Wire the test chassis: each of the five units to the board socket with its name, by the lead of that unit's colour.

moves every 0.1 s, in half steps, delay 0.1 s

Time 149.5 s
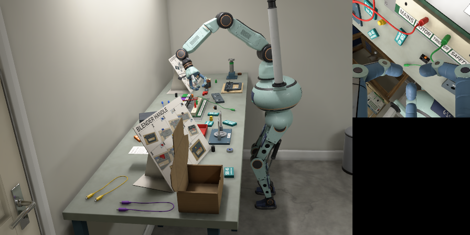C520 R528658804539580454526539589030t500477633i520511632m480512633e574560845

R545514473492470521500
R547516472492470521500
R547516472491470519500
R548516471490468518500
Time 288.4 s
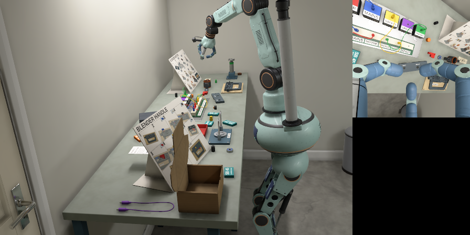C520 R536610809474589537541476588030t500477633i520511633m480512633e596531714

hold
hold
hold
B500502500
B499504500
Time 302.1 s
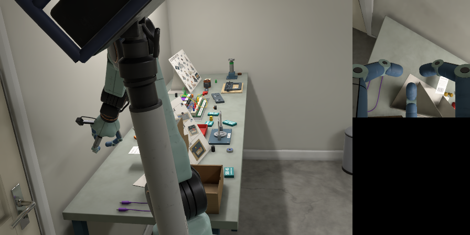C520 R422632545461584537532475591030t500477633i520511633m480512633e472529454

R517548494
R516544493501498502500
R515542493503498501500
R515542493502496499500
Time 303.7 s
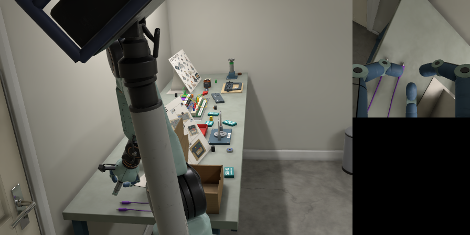C520 R433672540457582538527472592030t500477633i520511633m480512633e465540480

R504544498
R502524499
hold
hold
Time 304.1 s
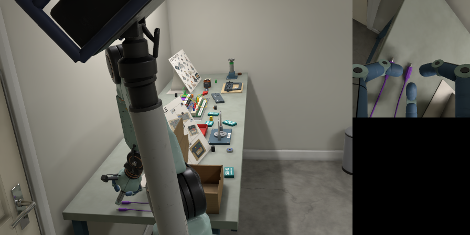C520 R433680539457582538526471592030t500477633i520511633m480512633e463546488

hold
R505510491
R508522483
R510534482
R509538485498500501500
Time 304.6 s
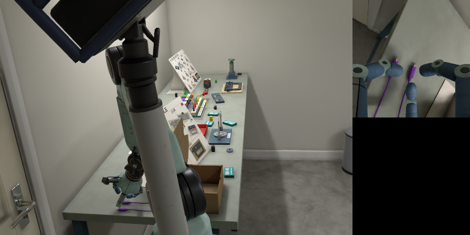C520 R434683537457582538526471592030t500477633i520511633m480512633e462549491

R507536490
R504530494
R501520497
R500514500
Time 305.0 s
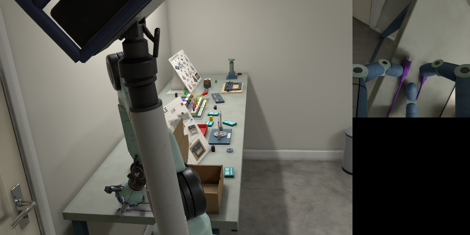C520 R436691535456582538526472592030t500477633i520511633m480512633e461554496

hold
hold
R500504500t500505501i495497500m504497500
R500506500
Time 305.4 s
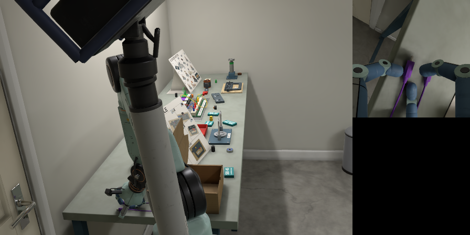C520 R436692535456582538526471592028t500478632i519511633m481512632e460555497

R500508500
Rt500503500i495497499m503496500
Rt500503501i495497500m503496501
R498506501
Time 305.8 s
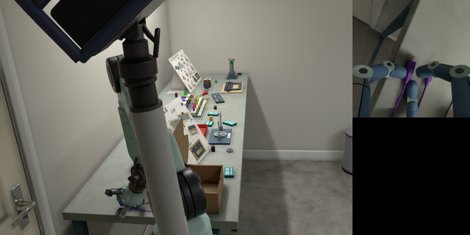C520 R436692535457582538526471592015t500484632i513507633m487510632e460555497

Rt500503500i496498500m503496500
Rt500499500i499499499m500498499
Rt500502498i496496496m503496497
Ri495496496
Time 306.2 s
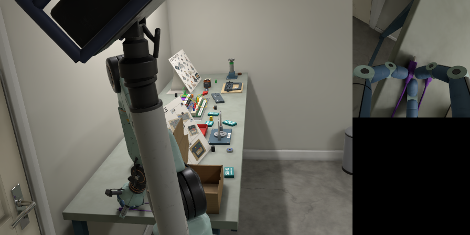C520 R436692535457582538526471592013t500485632i512508633m489509632e460555497

Rt500503499
R500500500
R500494500i498495499
R498490501
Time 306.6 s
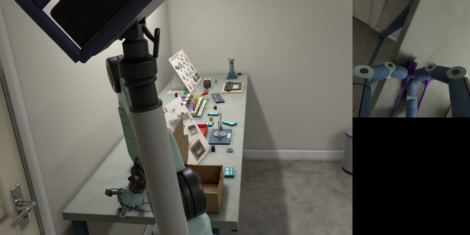C520 R436692535456582538526472592009t500485633i509506631m490507631e460555497

R498488501t500505497i499496499m503498498
R500486500i497499499m503497499
R500478500t500503499m503497498
R499458503
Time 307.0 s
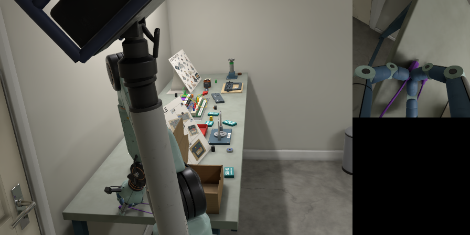C520 R435689535456582538526472592004t500488631i507503630m491506631e461553495

R497440503t500501500
R495422504
R492414506m503498498
R492420506t500502499i498499499m504497497
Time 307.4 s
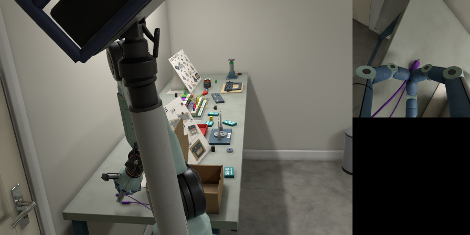C520 R434672536456582538526472592003t500488631i506503630m491506631e466540480

R493430508
R491438509501502502500t500504498i497499499m505496497
R493442508
R494448505
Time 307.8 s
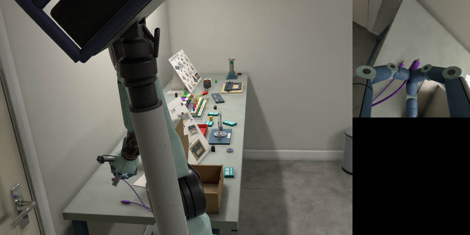C520 R433658538456581538527471592002t500489632i505503630m491506632e470534468

R492450506498500501500
R492452506i498499499
R492452506
R492452506500502500500
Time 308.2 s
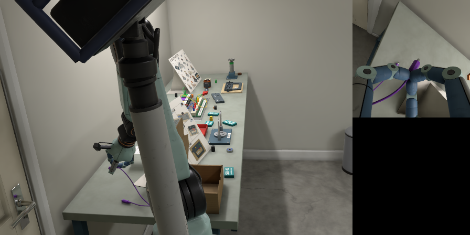C520 R431649539456582538527472592002t500489632i505503630m491506632e472531462

R491452504498502501500
R491452504
R493454503
R495464502
